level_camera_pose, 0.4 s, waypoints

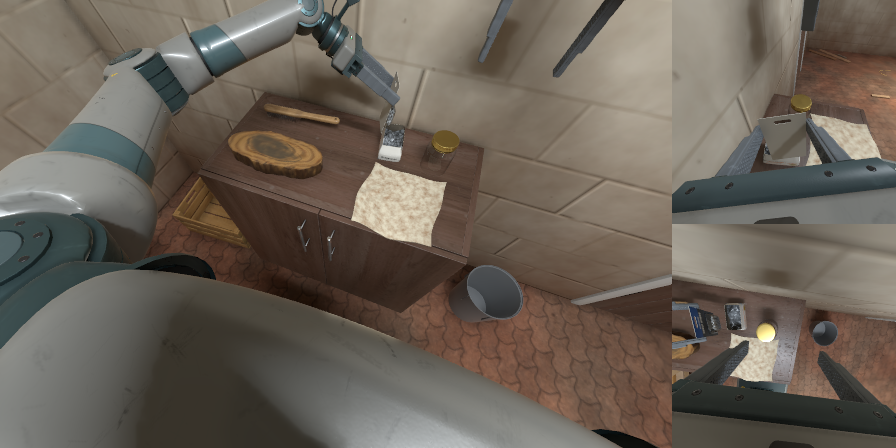R 358 275 511, 0 100 0, 93 0 -36, 128. L 141 394 602, 80 58 -13, -5 -14 -99, 78. Camera 590, 0 88 48, 100 0 0
R590569378500600500593500464128 L535598400580558487495486401078

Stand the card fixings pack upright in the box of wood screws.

L540605400588542481479500402072
